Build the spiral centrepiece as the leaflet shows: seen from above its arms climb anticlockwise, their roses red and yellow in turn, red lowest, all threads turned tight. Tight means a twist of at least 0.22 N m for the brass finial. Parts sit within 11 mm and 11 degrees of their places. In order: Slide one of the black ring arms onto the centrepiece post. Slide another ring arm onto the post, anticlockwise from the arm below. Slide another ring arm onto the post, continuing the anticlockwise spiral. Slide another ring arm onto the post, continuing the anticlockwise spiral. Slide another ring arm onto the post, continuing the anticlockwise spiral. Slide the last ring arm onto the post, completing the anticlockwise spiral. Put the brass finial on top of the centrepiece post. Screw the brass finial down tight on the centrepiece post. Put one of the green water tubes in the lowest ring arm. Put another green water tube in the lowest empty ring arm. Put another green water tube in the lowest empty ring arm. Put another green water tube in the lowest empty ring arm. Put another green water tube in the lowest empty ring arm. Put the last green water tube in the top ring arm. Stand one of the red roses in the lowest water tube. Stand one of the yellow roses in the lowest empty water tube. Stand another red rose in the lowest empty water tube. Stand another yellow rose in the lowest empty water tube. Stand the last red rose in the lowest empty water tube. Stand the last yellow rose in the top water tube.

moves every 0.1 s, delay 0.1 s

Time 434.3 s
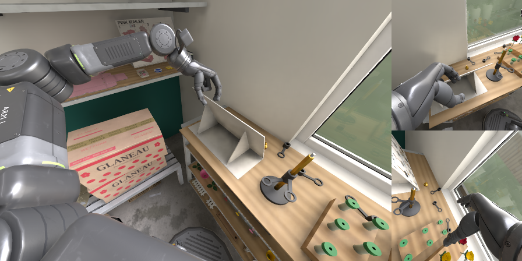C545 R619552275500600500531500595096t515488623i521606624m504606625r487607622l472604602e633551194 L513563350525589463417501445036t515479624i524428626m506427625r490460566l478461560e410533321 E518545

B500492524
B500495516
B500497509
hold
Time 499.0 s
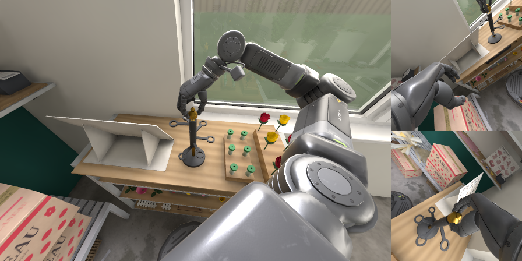C547 R498575340498600501403499477025t515526624i524566625m506565625r490542556l478542551e592552332 L393548251500600500484500401046t515484624i524423626m506423625r490460566l478461560e380543165 E465547

hold
hold
R500501500
R500503500500502500500t503519495r500501499
R500503500500513500500
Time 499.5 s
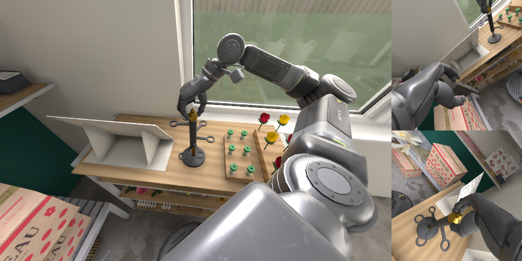C547 R498576340498600501403498477025t515526624i524566625m506565625r490542556l478542551e592553331 L393548251500600500484500401046t515484624i524423626m506423625r490460566l478461560e380543165 E465547

R500501500500526500500
R500500499500539500500
R500500499500546500500
R500500500500545500500
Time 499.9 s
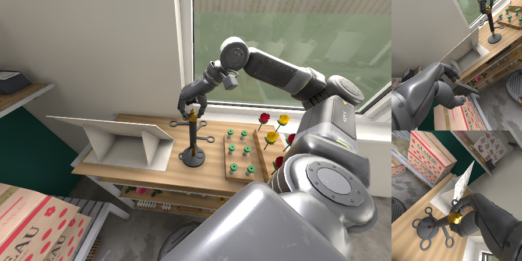C547 R497577340499600501400499509025t515526624i524566625m506565625r490543556l478542550e595552329 L393548251500600500484500401046t515484624i524423626m506423625r490460566l478461560e380543165 E465547

R500500500500539500500
R500499500501525500500e493495505
R500499500501511500500
hold
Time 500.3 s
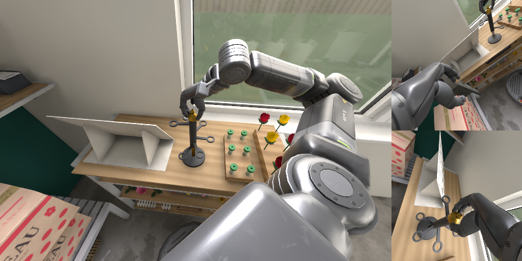C547 R498577340499600502418498558025t514526624i524566625m506565626r490543556l478542550e594551330 L393548251500600500484500401046t515484624i524423626m506423625r490460566l478461560e380543165 E465547

hold
Rt504520495
hold
hold
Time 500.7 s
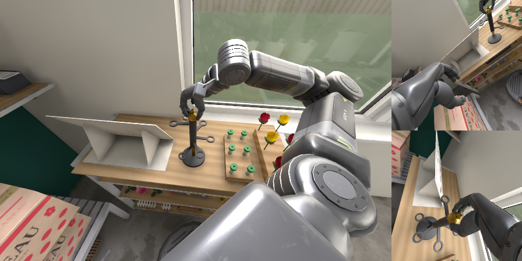C547 R498577340500600503420498559024t515526624i524566625m506565626r490543556l478542550e593550330 L393548251500600500484500401046t515484624i524423626m506423625r490460566l478461560e380543165 E465547

R499500500
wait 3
Rt503512497i498493498m500494498
Rt500502500i500499500m500499500
Rt500499500i500501500m500501500
Rt500499500i500502500m500502500
Rt500499500i500502500m500502500
Rt501498500i500503500m500503500
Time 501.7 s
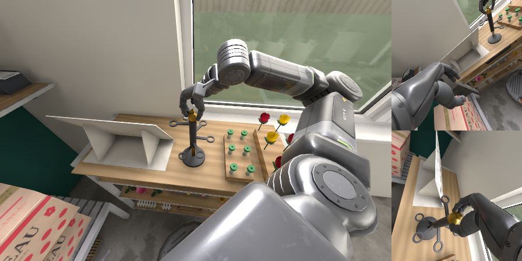C547 R497577340500600503420498559029t514523625i524568626m506568626r490543556l478542550e593550331 L393548251500600500484500401046t515484624i524423626m506423625r490460566l478461560e379543165 E465547

R500500500t501494500i500506500m500508500r500498502l500499502
Rr500499503l500499503
Rt500497500m500504500r500498507l501498506
Rl501498505
R500498500r500499503l500500502
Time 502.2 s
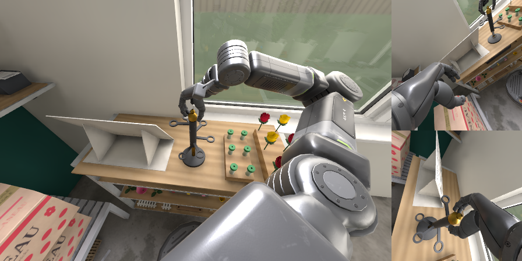C547 R497577340500600503420498559041t515518625i524574626m506575626r490541559l478540554e593550331 L393548251500600500484500401046t515484624i524423626m506423625r490460566l478461560e380543165 E465547

R500494500t500501500r500500502l500500502
R500487500r500500502
R500480501l501499503
R500474501r500500502l500500502
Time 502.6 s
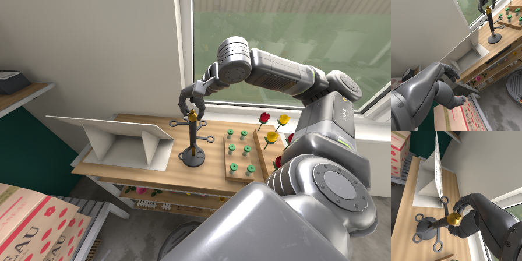C547 R497574340500600503420498560040t515519625i524574626m506574626r490541563l478539557e593550331 L393548251500600500484500401046t515484624i524423626m506423625r490460566l478461560e379543165 E465547

R500471501r500500502l500500502
R500473500
R500480500
R500487500
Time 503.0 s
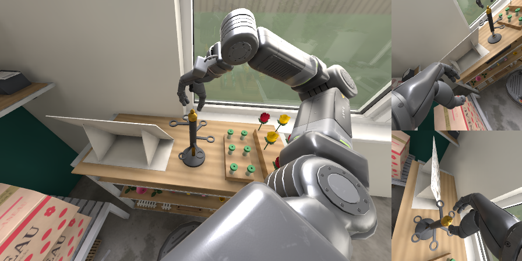C547 R497564340500600503420498559040t515519625i524574626m506574626r490541566l478539560e590547333 L393548251500600500484500401046t515484624i524423626m506423625r490460566l478461560e380543165 E465547

hold
hold
hold
hold
R500500501499500500500
